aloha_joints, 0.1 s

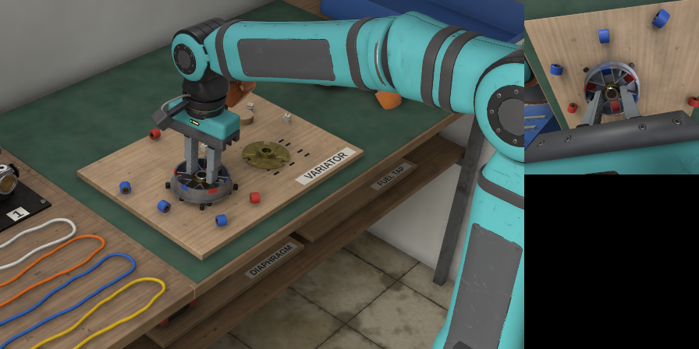R joints 5 -4 115 0 68 80, 595 -47 48, -1 0 -100, 100 8 -1, 31. Camera -175 846 893, 48 -66 -58, -78 -63 7
[0.087, -0.061, 2.011, -0.003, 1.195, 1.404, 0.28]

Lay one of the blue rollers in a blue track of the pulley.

[0.086, -0.067, 1.994, -0.003, 1.216, 1.404, 0.28]
